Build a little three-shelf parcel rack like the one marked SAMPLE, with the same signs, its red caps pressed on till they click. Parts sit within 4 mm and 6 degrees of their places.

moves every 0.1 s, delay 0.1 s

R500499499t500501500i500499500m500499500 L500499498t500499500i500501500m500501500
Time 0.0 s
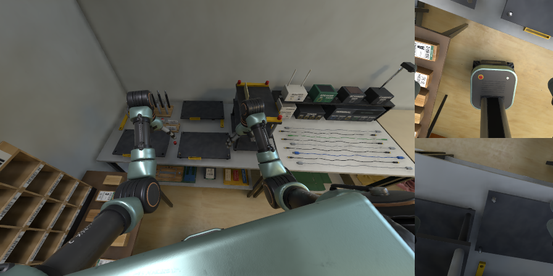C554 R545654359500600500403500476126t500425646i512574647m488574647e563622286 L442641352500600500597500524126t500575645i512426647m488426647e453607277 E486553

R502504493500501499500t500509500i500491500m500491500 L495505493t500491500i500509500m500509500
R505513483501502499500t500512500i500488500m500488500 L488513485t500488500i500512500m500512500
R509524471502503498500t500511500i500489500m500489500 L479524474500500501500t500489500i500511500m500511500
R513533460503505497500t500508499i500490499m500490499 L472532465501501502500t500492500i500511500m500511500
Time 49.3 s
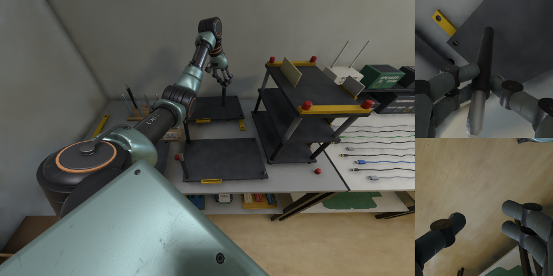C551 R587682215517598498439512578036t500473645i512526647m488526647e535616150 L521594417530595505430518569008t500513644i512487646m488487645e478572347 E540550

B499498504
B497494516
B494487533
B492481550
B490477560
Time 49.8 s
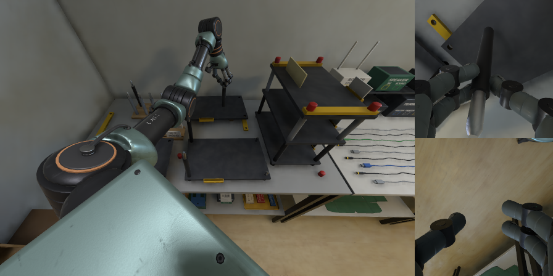C551 R587682215517598498439513578036t500473645i512526647m488526647e537616149 L521595417530595505430518569008t500513644i512487646m488487645e476572345 E540550

B489474567
B489473568
B491476563
B492480555
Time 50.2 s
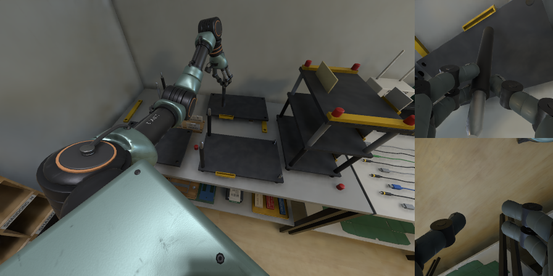C551 R588682216517598498439512578036t500473645i512526647m488526647e537616150 L521594418530595505430518569008t500513644i512487646m488487645e476572346 E540550

B494485541
B496492522
hold
hold
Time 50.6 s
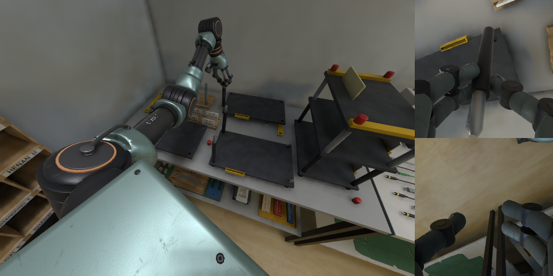C550 R587682216517599498439512578036t500473645i512526647m488526647e535616151 L521594418530595505430518569008t500513644i512487646m488487645e478572348 E540550

hold
hold
hold
hold
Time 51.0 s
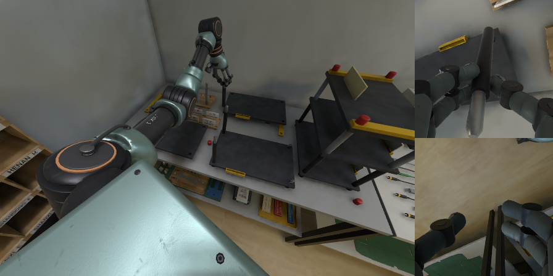C551 R587682215517599498439512578036t500473645i512526647m488526647e535616150 L521594417530595505430518569008t500513644i512487646m488487645e478572347 E540550

hold
hold
L511499494500504500500
L524499487500509499500
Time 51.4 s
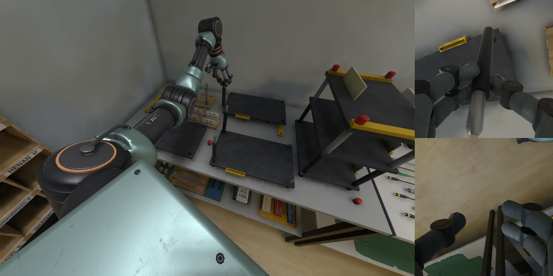C551 R587682215517598498439512578036t500473645i512526647m488526647e535616150 L521594417530595505430518569008t500513644i512487646m488487645e479572347 E540550

L539499479501514499500
L548500474501517499500
L552500470501519499500
L553501466501520499500
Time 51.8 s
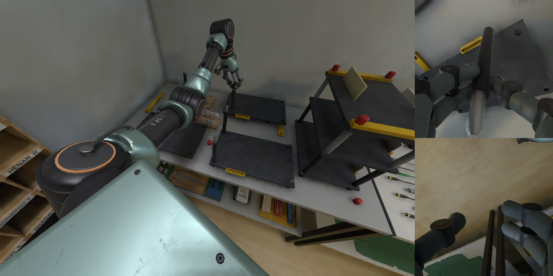C551 R587682215517598498439512578036t500473645i512526647m488526647e535616150 L538595409531595499446518582008t500513644i512487646m488487645e489571343 E540550

L552500463501520499500
L550500462501520499500
L550500460502521499500
L548501460503520499500
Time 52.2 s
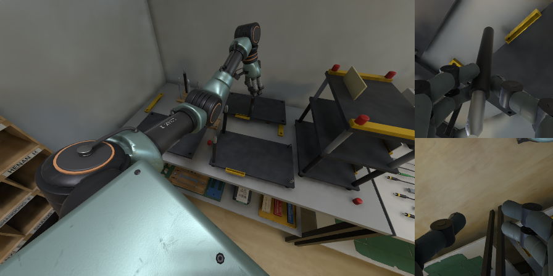C551 R587682215517598498439512578036t500473645i512526647m488526647e535616150 L560596394531595492473517595008t500513644i512487646m488487645e502570337 E540550

L546501459503519498500
L544502457503519498500
L543503455503519497500
L541505455504519497500
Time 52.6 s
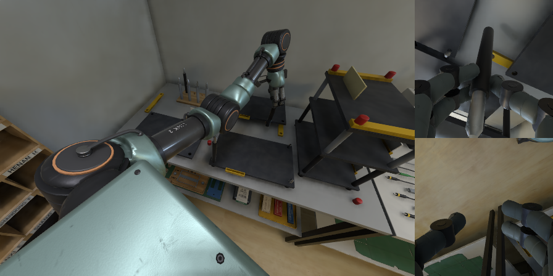C551 R587682215517599498439512578036t500473645i512526647m488526647e534616150 L580597376530595487501513599008t500513644i512487646m488487645e513570328 E540550

L539506455504518497500
L535506458503516497500
L527506466502513497500
L517504479502508497500
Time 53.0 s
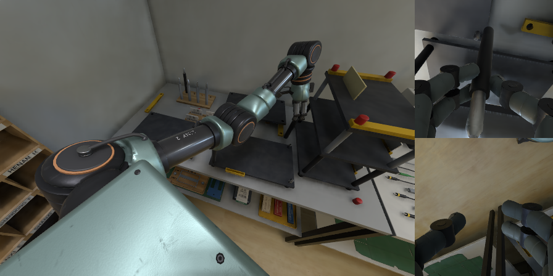C551 R587682216517599498439512578036t500473645i512526647m488526647e534616150 L596600358530594484526508596008t500513644i512487646m488487645e521570319 E540550

L507501490501504498500
L501499496
hold
L499499500500500500500t500484492i500515493
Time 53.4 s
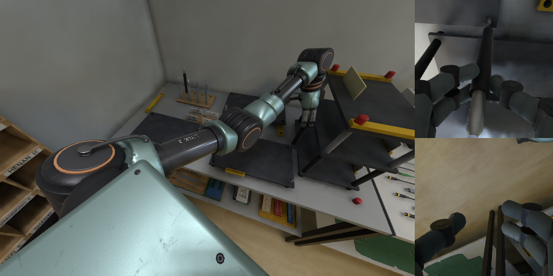C551 R587682216517599498439512578036t500473645i512526647m488526647e534616150 L600601355531594484532506595008t500513644i512487646m488487645e522571317 E540550

hold
L498498500
hold
hold
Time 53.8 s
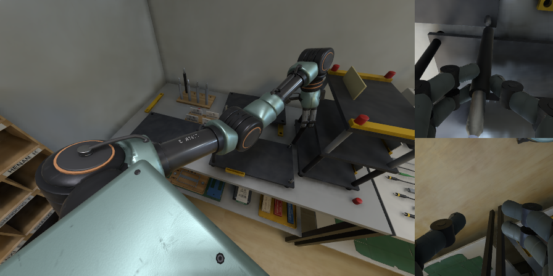C551 R587682216517599498439512578036t500473645i512526647m488526647e534616150 L600601355531594484532506595008t500513644i512487646m488487645e522571317 E540550

hold
hold
hold
L498499500
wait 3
L499501499500500504500
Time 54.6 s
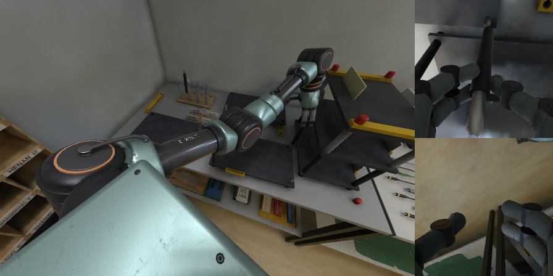C551 R587682216517599498439512578036t500473645i512526647m488526647e534616150 L599601355531594484532506595008t500513644i512487646m488487645e522571317 E540550

L499503499501500507500
L499505499501500505500
L499508499
L498510500
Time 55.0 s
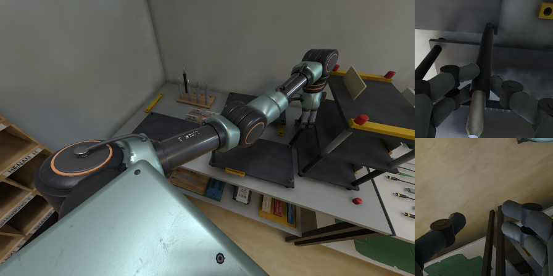C551 R587682216517599498439512578036t500473645i512526647m488526647e534616150 L599604355525596484531507595008t500513644i512488646m488487645e523567317 E540550

L498511500
L498511500
L499511499t500483492i500516493m500514494
L499507499
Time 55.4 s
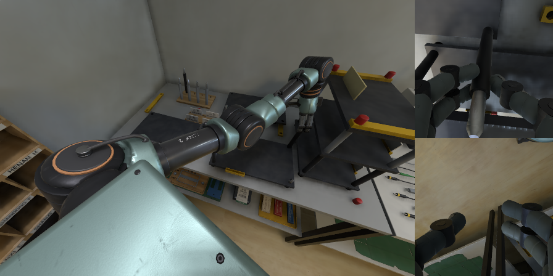C551 R587682216517599498439512578036t500473645i512526647m488526647e534616150 L599609355525596485531507595008t500513644i512488646m488487645e523570317 E540550

hold
hold
Lt500487495i500512495m500511496
Lt500496499i500504499m500504499
Lt500501500i500499500m500499500
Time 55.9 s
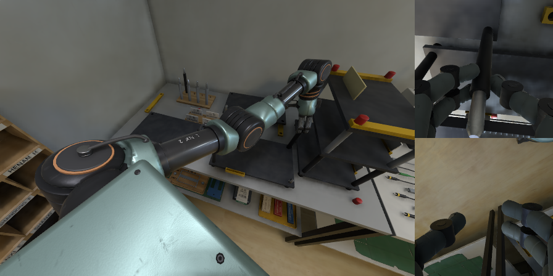C551 R587682216517599498439512578036t500473645i512526647m488526647e535616150 L599610355525596485531507595009t500513644i512487646m488487646e523570317 E540550

Lt500502500i500498500m500498500
Lt500503500i500497500m500497500
Lt500504500i500496500m500496500
Lt500511500i500488500m500489500
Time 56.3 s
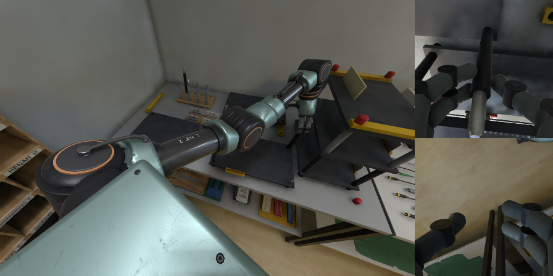C551 R587682216517599498439512578036t500473645i512526647m488526647e534616150 L599610355525596485531507595016t500517645i512484646m488484646e523570317 E540550

Li500490500
Lt500507501m500493501
hold
hold
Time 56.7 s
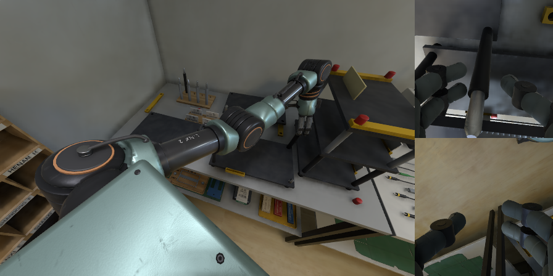C551 R587682216517599498439512578036t500473645i512526647m488526647e534616150 L599610355525596485531507595035t500527646i512474646m488474647e523570317 E540550

Lt500501500
L498497500
L498486500
L499473500
L499461499
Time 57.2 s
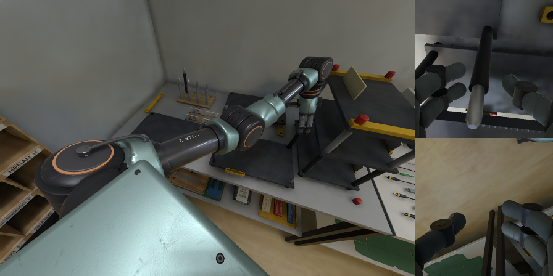C551 R587682216517599498439512578036t500473645i512526647m488526647e534616150 L599605355525596485531507595036t500527645i512474646m488474647e523567317 E540550

L496458501499498500500
L486466510497489501500
L476478521494480501500
L470490529492474501500
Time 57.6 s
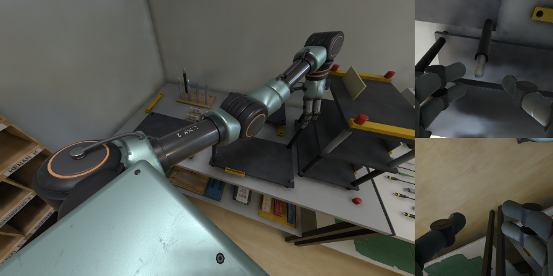C550 R587683216517599498439512578036t500473645i512526647m488526647e534616151 L595591359526595485517511598036t500527645i512474646m488474647e521562321 E540550

L468496532491472500500
L467499533491470500500
L468498532492470500500
L468499532491470500500
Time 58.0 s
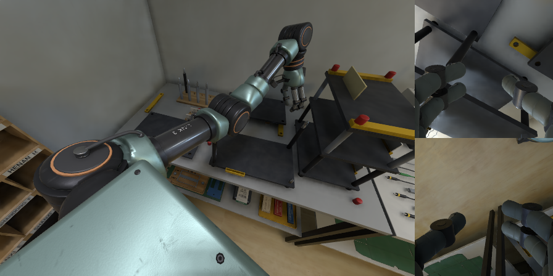C551 R587682216517599498439512578036t500473645i512526647m488526647e535616150 L582590373533593485476523594036t500527645i512474646m488474647e513568328 E540550

L468499532491471500500
L467499531491471501500
L465498531491471501500
L464499529490472502500
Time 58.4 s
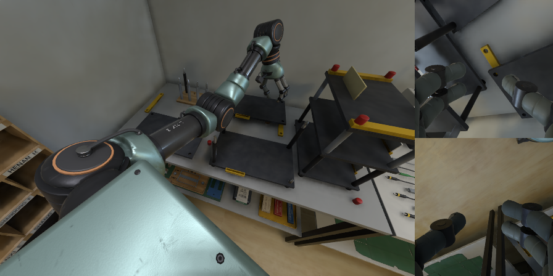C551 R587682215517599498439512578036t500473645i512526647m488526647e535616150 L569590386538592488440534572036t500527645i512474646m488474647e504570335 E540550

L463500528489472502500
L463500527489472502500
L463500526489472503500
L463499526489472503500
